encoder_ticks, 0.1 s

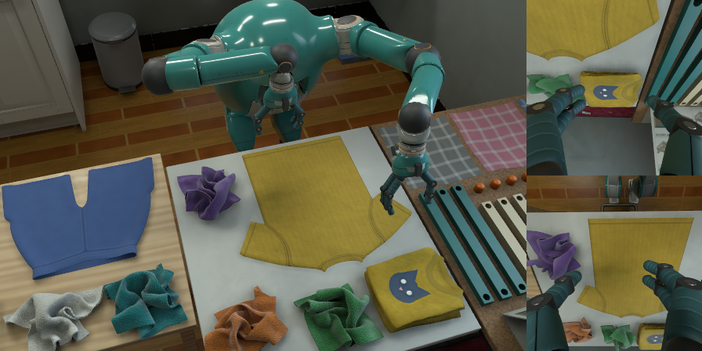R joints 150 66 -80 114 124 -96 -10, 402 -100 988, 0 0 -100, -3 100 0, 87, tips 0 -56 145, 12 49 147, -12 49 147. L joints 139 49 -85 58 -87 84 128, 724 139 970, 37 0 -93, 4 100 1, 88, tips 0 56 146, 12 -49 147, -12 -49 147. Torso joints 302. Base. Camera 1294 -433 1993, -58 19 -79, 29 96 2
3759,2804,1140,3339,3460,955,1930,87,0,-56,145,12,49,147,-12,49,147,3630,2607,1083,2711,1062,3002,3499,88,0,56,146,12,-49,147,-12,-49,147,302,0,0,2048

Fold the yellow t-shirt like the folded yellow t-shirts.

3768,2765,1126,3339,3459,983,1950,69,0,-48,145,12,37,147,-12,37,147,3623,2617,1084,2723,1073,3015,3501,70,0,48,146,12,-38,147,-12,-38,147,304,0,0,2048
